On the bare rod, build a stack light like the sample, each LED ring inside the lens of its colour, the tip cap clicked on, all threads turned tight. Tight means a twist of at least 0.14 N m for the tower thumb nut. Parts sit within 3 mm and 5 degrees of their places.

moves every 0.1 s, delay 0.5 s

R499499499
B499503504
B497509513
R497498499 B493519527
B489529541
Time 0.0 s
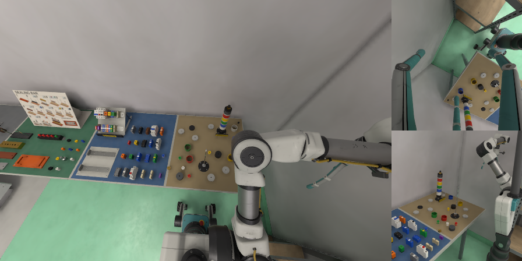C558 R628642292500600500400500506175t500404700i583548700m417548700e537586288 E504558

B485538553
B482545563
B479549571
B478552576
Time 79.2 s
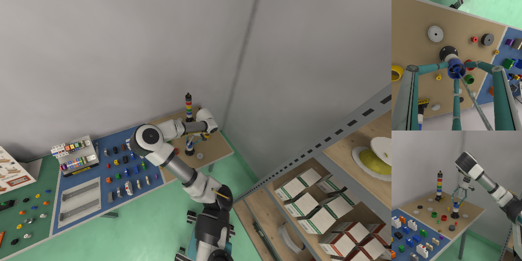C553 R490699375468595497406467494054t500467699i529517699m470517699e457596312 E426553

R500509553501488495500
R486515553502486494500
R468520546503483493500e494526521
R455522538504481492500e486527511
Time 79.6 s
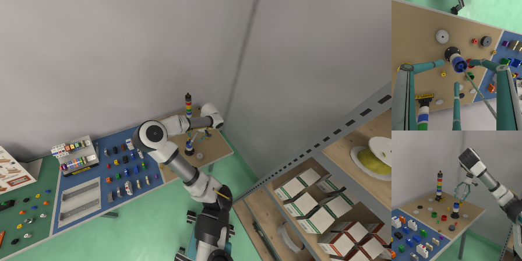C553 R499693380469595496406468492076t500455699i538522699m461523699e462593318 E426553

R446523531504480492500
R444523527505480492500
R442523524505480492500
R442522523505480493500
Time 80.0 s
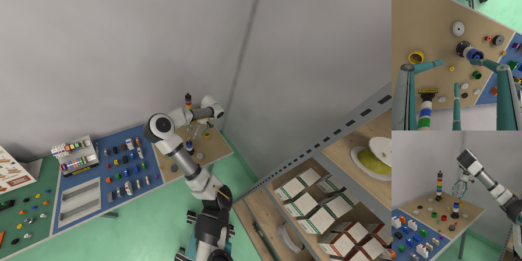C553 R498697395475597493406474479078t500455700i540523700m461523699e464601328 E426553

R441522523505481494500
R442523523505483495500
R445526522505486496500
R451528519505488497500
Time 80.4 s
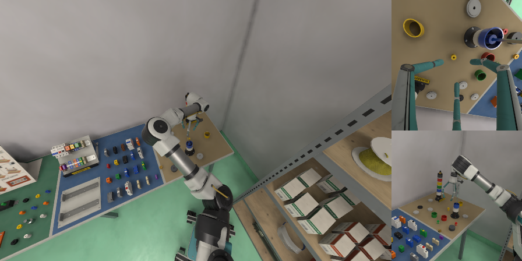C553 R481706407487599492412485455078t500455700i540523700m461523699e457610328 E426553

R465528513504491498500
R480524507503494499500e498522509
R492515502e501512507
R497506500501499500500
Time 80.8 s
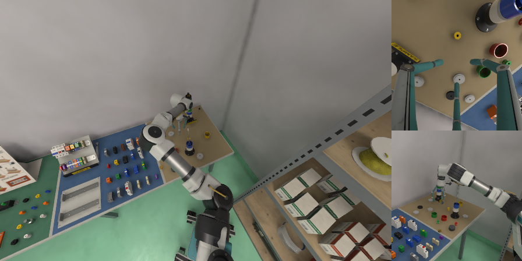C553 R462714416497600495423494436078t500455700i540523700m461523699e451621328 E426553

hold
R501498498
hold
hold
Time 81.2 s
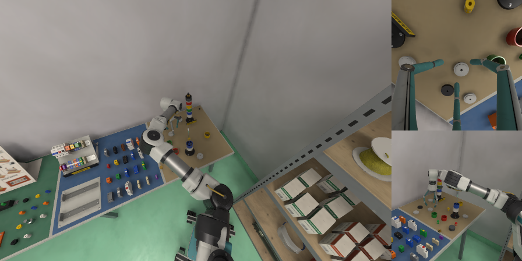C553 R450724420500600499430499428078t500455700i540523700m461523699e449628330 E426553

hold
hold
R501506498
R501514498
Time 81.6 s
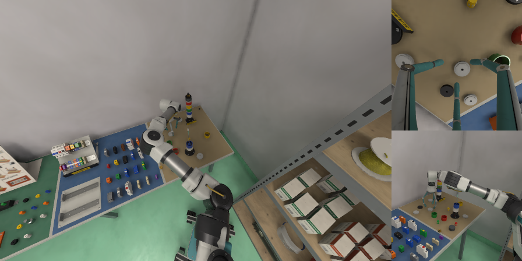C553 R449725421500600499431500428078t500455700i540523700m461523699e449629330 E426553

R502520498
R501518498
R501511498
hold
hold
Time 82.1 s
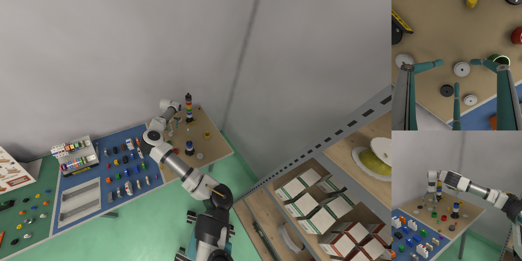C553 R449726421500600500431500428078t500455700i540523700m461523699e449630330 E426553

hold
Rt500503500i497498500m502498501
Rt500509500i493496500m507496501
Rt500512500i489494500m510494501
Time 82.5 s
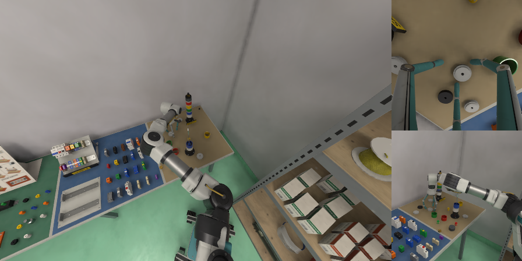C553 R450732420500600499431500428078t500455700i540523700m461523699e448632331 E426553

Rt500502499i498499499m502499499
Rt500506498i492495498m508495498
Rt500511498i487492497m514492497
Rt500514498i484491497m516491497
Rt500508499
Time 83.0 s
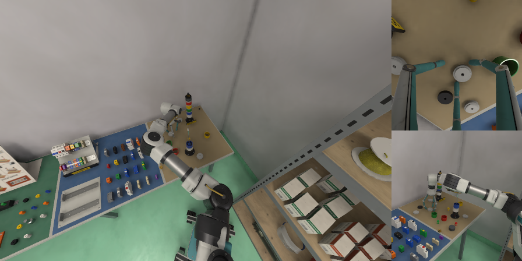C553 R449732420500600500431500428062t500464700i533519700m467519700e448632331 E426553

R501496499t500493502i498503501m501503501
R501487498i498505501m501505501
R502474497m502505501
R504458492i497503500m503503500
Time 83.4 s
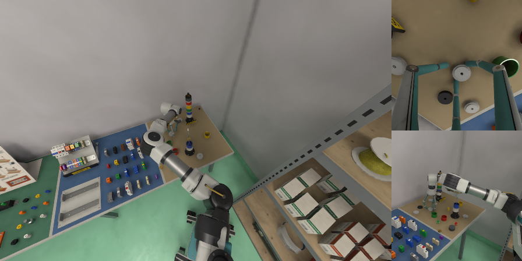C553 R449732420500600500431500428046t500475697i529513699m471513699e448632331 E426553

R508447486i496501500m504501500
R513442479
R518442472m505499499
R521444468500500500500i495499499e502464474
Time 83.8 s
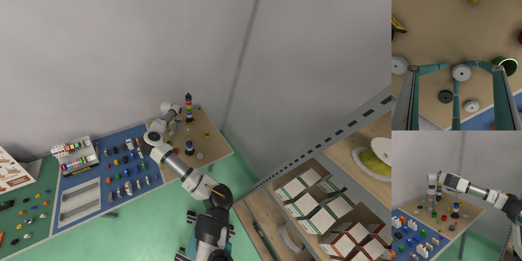C553 R450729420500600500431500428054t500468699i530517700m470517700e449630330 E426553

R521445466i495498499m506498499
R521445467i494498499m506498499
R520445467i494498498m506497498
R519444469i493498498
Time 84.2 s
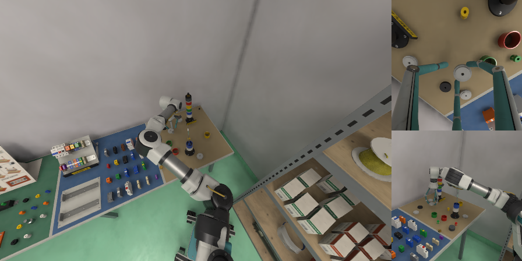C553 R453711414500600500431500428055t500468699i530518700m470518700e448619322 E426553

R518443469i493498498m507498498
R519442470500500500500i493498499m507498499e511473477
R520443470m508498499e513473478
R524445470e514475480
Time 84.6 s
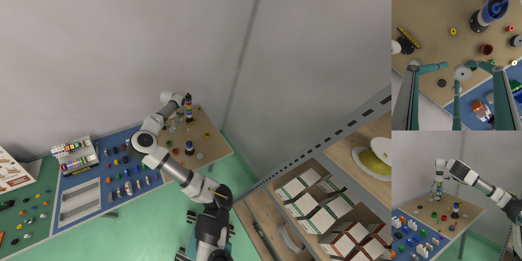C553 R460692404499600501431500428054t500468699i529517700m471517700e449606311 E426553

R528448469i492498499e514477480
R534456469m508499499e515478481
R537465471i491498499
R534475476m509498499
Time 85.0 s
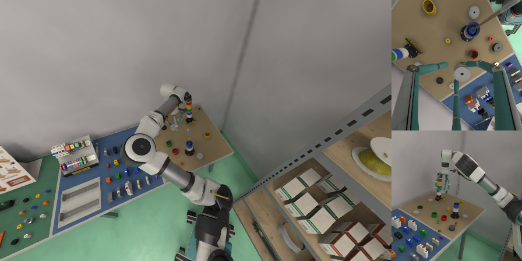C553 R468670392499600501431500428053t500468699i529516700m471516699e452596301 E426553

R526484482
R515491490i491499498m510498499
Ri490499498
hold
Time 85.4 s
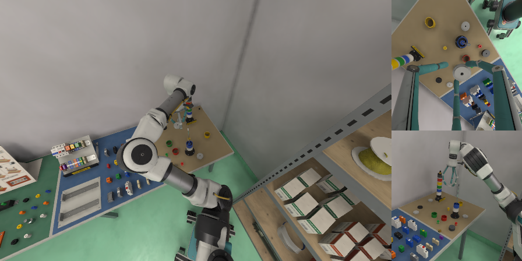C553 R477657384499600501430500428053t500468699i529516700m471516700e457587292 E426553

Rm511499498
Ri490499498
R501499498i489499498
hold
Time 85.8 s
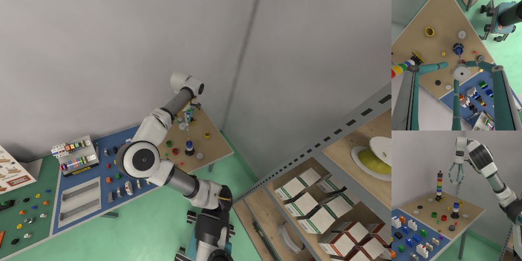C553 R484653379499600501431500428052t500468699i529516700m471516700e459585290 E426553

Rm512498497
hold
Ri488499497
hold
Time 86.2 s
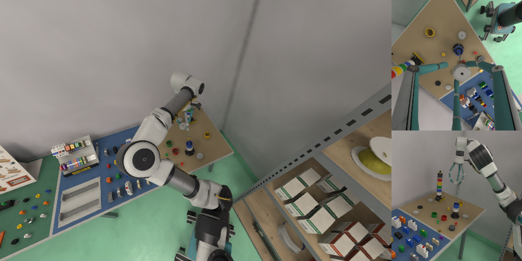C553 R484653379499600500431500428052t500468699i529516700m471516700e459585290 E426553

R502498498
R507499498i487499498m513498497
R514499497501500500500
R519500496
R520500495
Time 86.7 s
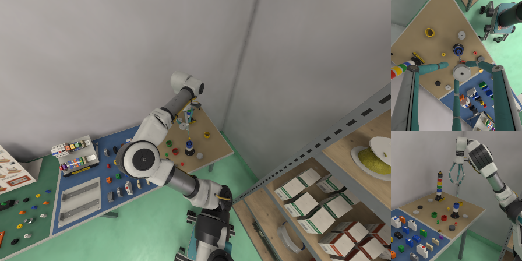C553 R484653379499600500431500428052t500468699i529516699m471516700e459585290 E426553

R514502496i486498497
R508504498
R503505499
R501507499i485498498m514498498e500501504
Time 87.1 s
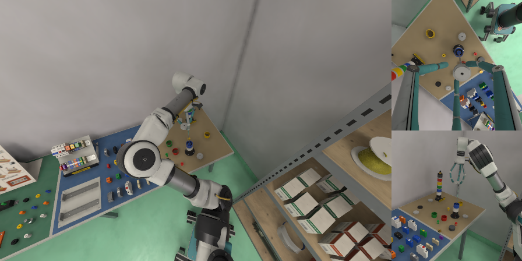C553 R488653379499600501431500428052t500468699i529516700m472516699e460584289 E426553

R501516498500500501500e499502506
R501528499498500502500e500503512
R502542500493500506500i485498497
R503552502489500511500
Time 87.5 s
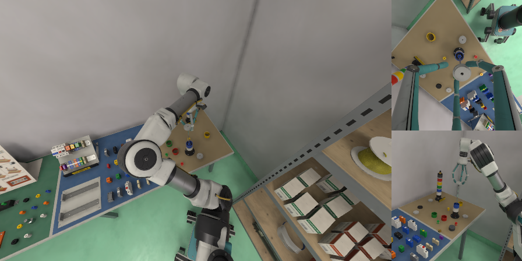C553 R491655378499600501431500428052t500468699i529516699m471516699e461584290 E426553

R505558503486500514500m515498497
R506560503486500515500i484499497e524504561
R504561501490500510500m516498497e517509552
R502561500i484498497
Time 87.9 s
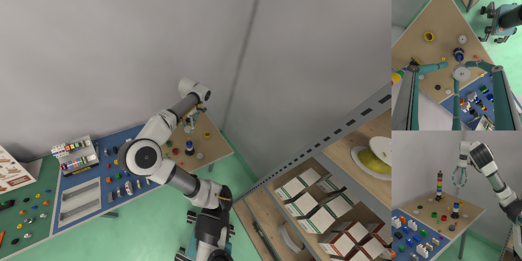C553 R491663379497600498431497428052t500468699i529516700m471516700e461584293 E426553

R500552498
R500540497m516497496
R500526498i483497496m516497496
R501515498m516497496
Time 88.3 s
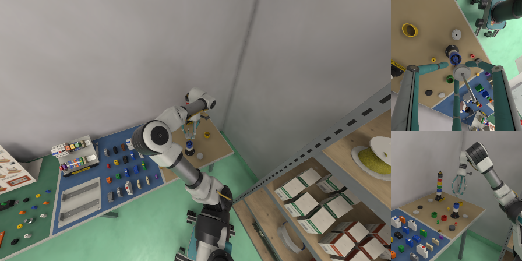C553 R491684379481597482433474430052t500468699i528517700m471517700e468585311 E426553

R501507498
R501502498
Rm517496497
hold
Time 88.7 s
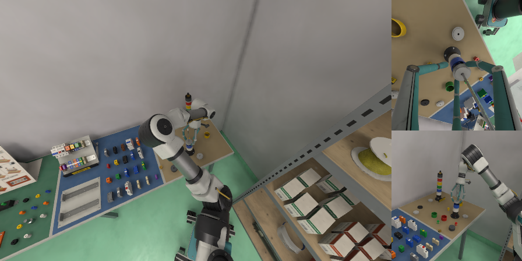C553 R491701378480596481433473431052t500468699i529516700m471516700e467590317 E426553

Ri483498496
Rt500497500i486499497m515498497
Rt500491500i492503497m510501497
R501498499i493504498m509502498
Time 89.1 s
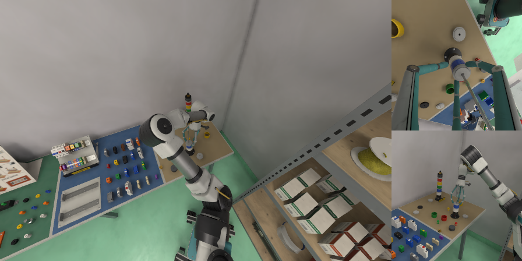C553 R491703378480596481433473431052t500468699i528516699m471516699e466590318 E426553

Ri494504498m507502498
R500496499i495503499m506503499
R500486498i496502499m505503499
R502476500i497502499m504503499
R508469505i498502500m503503499
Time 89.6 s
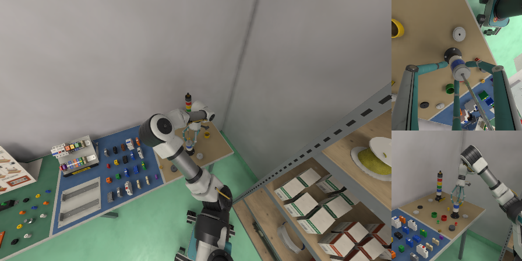C553 R491703378480596481433473431057t500462699i529517699m471517699e466590318 E426553

R514470513i499502500m502502500
R516477519500499500500i500501501m501501500e517498518
R512484524501498500500i501499500m500499500
R496492527503495500500i504499501m495499501
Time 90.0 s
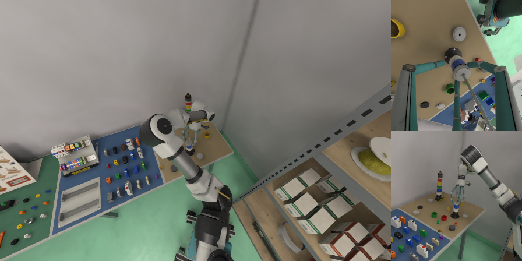C553 R491699378481596481433473431061t500459699i530520698m471519699e466589316 E426553

R477497530506493499500i505499501m494499501
R458502529508490499500i504499501m495499501
R445505524510488499500
R440507509512485500500e477508481
